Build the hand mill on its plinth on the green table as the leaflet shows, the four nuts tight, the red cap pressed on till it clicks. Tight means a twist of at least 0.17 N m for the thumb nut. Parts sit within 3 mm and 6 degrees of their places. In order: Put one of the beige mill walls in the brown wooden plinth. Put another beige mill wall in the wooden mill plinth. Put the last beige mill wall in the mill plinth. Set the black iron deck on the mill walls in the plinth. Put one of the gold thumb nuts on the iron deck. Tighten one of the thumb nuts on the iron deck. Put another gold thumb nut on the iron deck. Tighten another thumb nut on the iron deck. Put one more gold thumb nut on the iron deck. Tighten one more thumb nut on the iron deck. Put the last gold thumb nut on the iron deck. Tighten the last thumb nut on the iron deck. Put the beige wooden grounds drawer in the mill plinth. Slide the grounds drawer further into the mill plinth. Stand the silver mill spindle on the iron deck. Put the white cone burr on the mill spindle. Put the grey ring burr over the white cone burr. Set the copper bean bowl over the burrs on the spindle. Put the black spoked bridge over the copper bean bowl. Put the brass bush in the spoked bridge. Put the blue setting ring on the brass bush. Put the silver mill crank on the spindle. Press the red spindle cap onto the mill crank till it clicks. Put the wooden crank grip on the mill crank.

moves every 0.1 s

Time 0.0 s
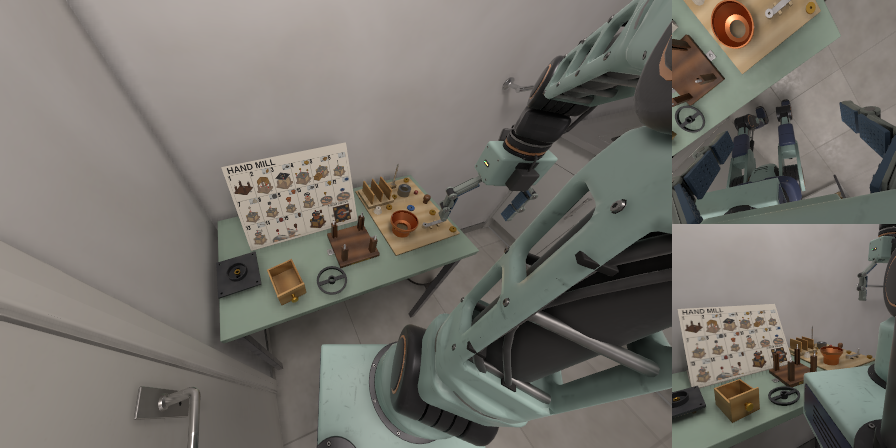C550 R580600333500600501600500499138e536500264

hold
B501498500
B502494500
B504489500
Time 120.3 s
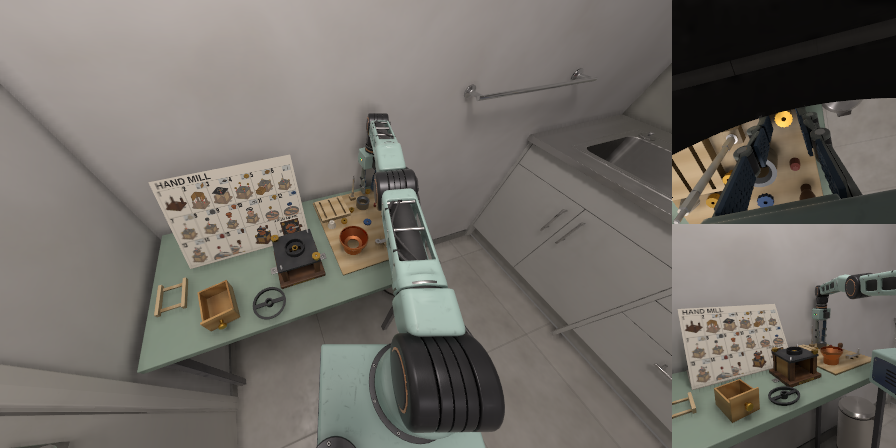C550 R535661433501600500594499535036e532588345

R500510501
hold
R500499500
hold
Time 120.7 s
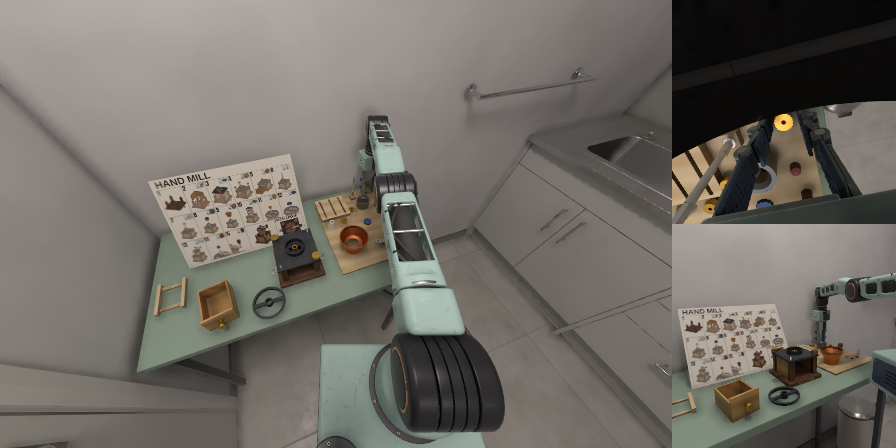C550 R535663434501600501594499535036e532591345

R500501500500500500464
R500500500
hold
hold
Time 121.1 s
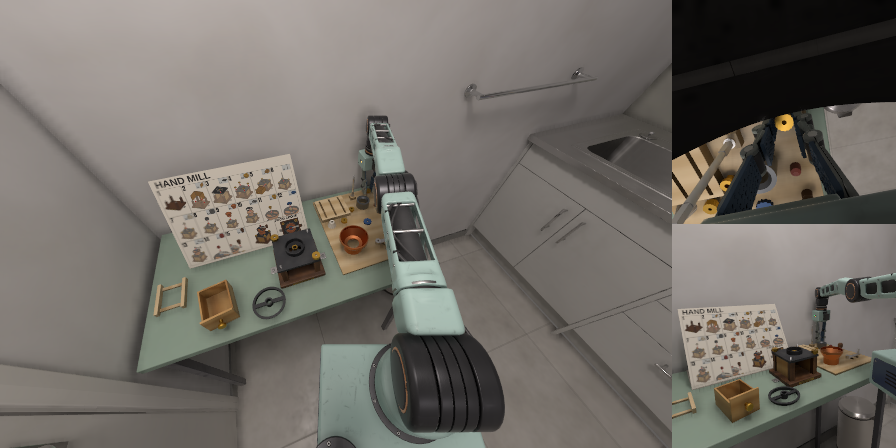C550 R535663434501600501594499535024e532591345

hold
hold
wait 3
R500491500e501500499
R499482499500499500500
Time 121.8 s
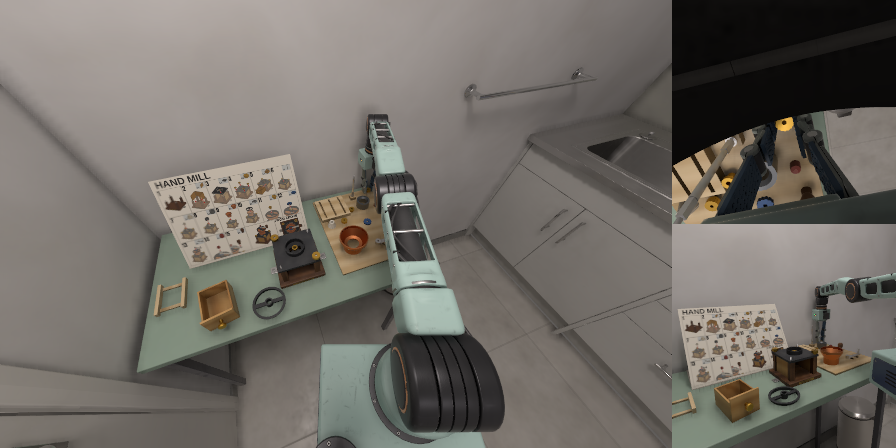C550 R535661434501600501593499536023e532592345

R498476496500495500500
R496474491500492500500e492433494
R495472487500490500500e489409490
R491465477501483500500
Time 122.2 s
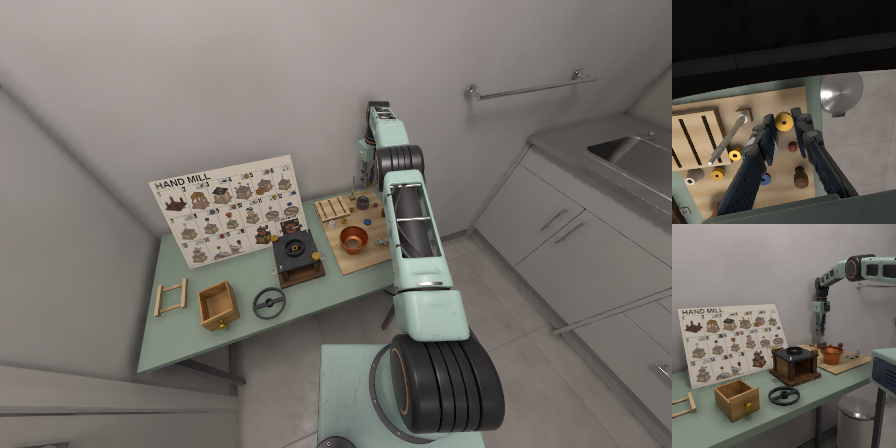C550 R533649430500600501588499547023e530572344

R488469468500475500500
R484469463499468500500
R481471456499463500500
R478476453498460500500
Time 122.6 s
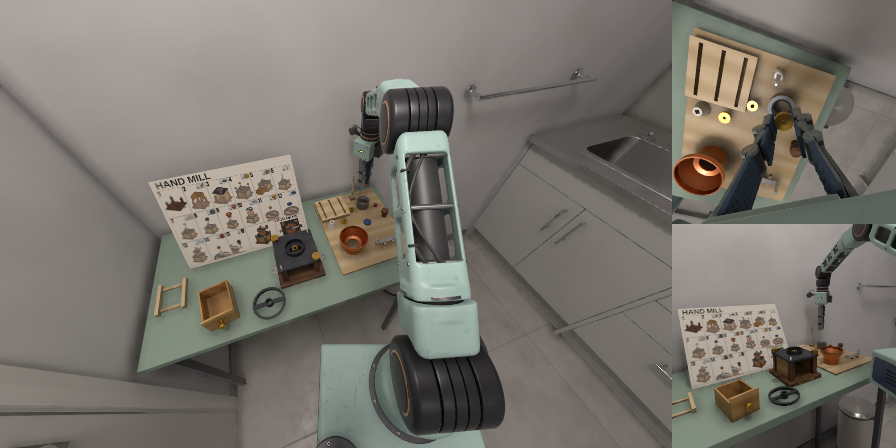C550 R526637413500600502554498584023e527541331

R476481451498458499500
R475485452498457499500
R473487451499455500500
R473489452498455500500
